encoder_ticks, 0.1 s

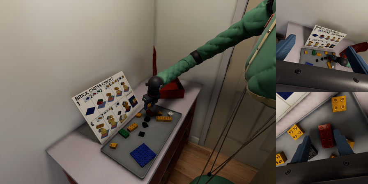R joints 47 29 -84 110 -147 92 -77, 615 -4 890, 27 -12 -96, -40 -92 0, 50. L joints 6 65 32 123 -88 84 28, 607 542 1471, 65 -41 -64, -16 -89 42, 110. Torso joints 913. Camera 264 652 1437, 48 -72 -50, -85 -53 -4
2584,2373,1096,3296,376,3096,1172,50,2118,2792,2412,3444,1046,3007,2366,110,913

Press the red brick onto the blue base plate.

2582,2374,1097,3291,376,3092,1173,50,2118,2793,2411,3444,1046,3006,2366,110,913
